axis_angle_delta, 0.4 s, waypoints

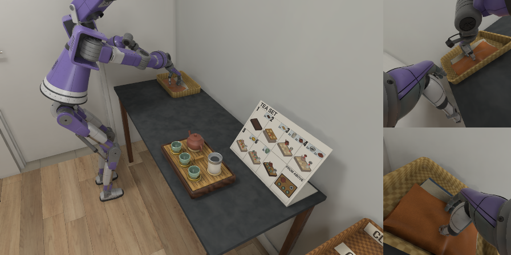R 623 89 791, -16 0 -99, 99 -1 -16, 41, tips 15 19 125, 21 74 125, 4 75 125, -13 76 121. L 451 233 907, 0 0 -100, -100 0 0, 96, tips 15 12 123, 21 -106 124, 4 -107 125, -13 -107 121. Base. Camera -65 -1518 1636, 38 72 -59, 89 -45 3

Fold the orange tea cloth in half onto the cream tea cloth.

right position: 0.9 0.0 -0.2; rotation: 0.08 -1.00 0.00 2.2; gripper: 4.2; thumb: 0.0 0.0 0.0; index: 0.1 0.2 0.1; middle: 0.0 0.1 0.0
left position: 0.1 0.1 0.0; thumb: 0.0 -0.1 0.0; index: 0.0 0.0 0.0; middle: 0.0 0.0 0.0; ring: 0.0 0.0 0.0
base: 0.0 0.0 0.0
